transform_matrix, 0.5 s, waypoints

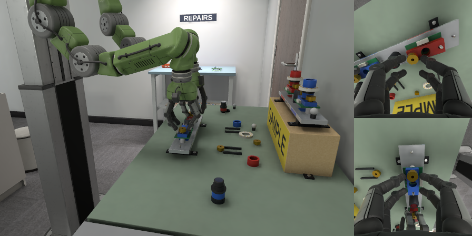R 503 -199 89, 0 12 -99, -100 1 0, 29, tips 18 -23 147, 18 22 147, -18 22 147, -18 -22 146. L 519 -54 87, 11 -5 -99, 40 92 0, 29, tips 19 23 147, 18 -22 147, -18 -22 146, -18 22 146. Base. Camera 647 -929 366, -21 92 -33, 98 21 -2
right matrix: -0.013 -1.000 0.000 0.503 -0.992 0.013 0.122 -0.199 -0.122 0.002 -0.993 0.089; gripper: 0.029; thumb: 0.018 -0.023 0.147; index: 0.018 0.022 0.147; middle: -0.018 0.022 0.147; ring: -0.018 -0.022 0.146
left matrix: -0.911 0.396 0.114 0.519 0.393 0.918 -0.047 -0.054 -0.123 0.002 -0.992 0.087; gripper: 0.029; thumb: 0.019 0.023 0.147; index: 0.018 -0.022 0.147; middle: -0.018 -0.022 0.146; ring: -0.018 0.022 0.146
base: 0.000 0.000 0.000

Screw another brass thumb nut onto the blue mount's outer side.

right matrix: 0.922 -0.378 -0.079 0.487 -0.377 -0.926 0.030 -0.209 -0.084 0.002 -0.996 0.087; index: 0.018 0.023 0.147; middle: -0.018 0.021 0.146
left matrix: -0.699 -0.710 0.082 0.515 -0.704 0.704 0.088 -0.036 -0.121 0.003 -0.993 0.085; index: 0.018 -0.023 0.146
base: 0.001 0.000 0.000
